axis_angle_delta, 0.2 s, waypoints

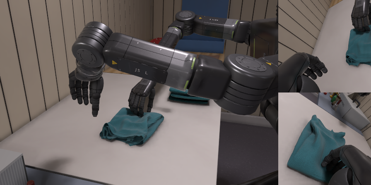R 513 25 19, 4 9 -99, 49 87 10, 42, tips 15 19 125, 21 76 125, 4 76 125, -12 76 122, -27 78 109. L 630 325 183, 8 -3 -100, -43 90 -6, 52, tips 15 -14 124, 21 -80 125, 4 -80 125, -13 -80 122, -28 -83 109. Base. Camera 437 944 479, 10 -92 -38, -99 -10 -1

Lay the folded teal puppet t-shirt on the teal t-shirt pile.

right position: 0.2 0.2 0.0; rotation: -0.91 0.42 0.00 0.9; gripper: 3.3; thumb: 0.0 0.5 0.0; index: 0.0 -0.5 0.0; middle: 0.0 -0.5 0.0; ring: 0.0 -0.5 0.0; little: 0.0 -0.5 0.0
left position: 0.0 0.0 0.0; gripper: 5.2; thumb: 0.0 0.0 0.0; index: 0.0 0.0 0.0; middle: 0.0 0.0 0.0; ring: 0.0 0.0 0.0; little: 0.0 0.0 0.0
